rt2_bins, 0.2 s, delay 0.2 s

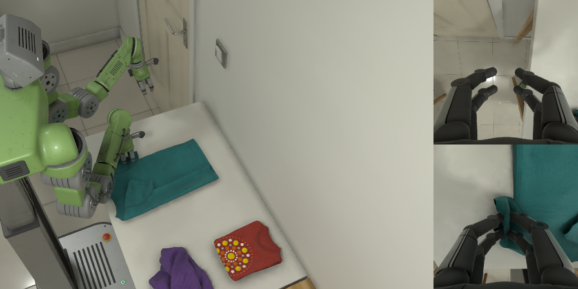R 316 156 17, 0 0 -100, 0 -100 0, 1, tips 19 -8 147, 18 9 148, -18 6 148, -18 -10 148. L 509 427 109, 17 0 -99, 0 -100 0, 30, tips 18 23 146, 18 -23 146, -18 -23 146, -18 23 147. Base. Camera 91 -1032 1658, 29 53 -79, 90 -43 5

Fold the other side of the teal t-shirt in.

0 128 128 129 132 126 128 255 128 128 128 128 128 128 128 128 128 128 128 128 130 125 128 128 128 128 194 128 128 128 128 128 128 128 128 128 128 128 128 128 128 128
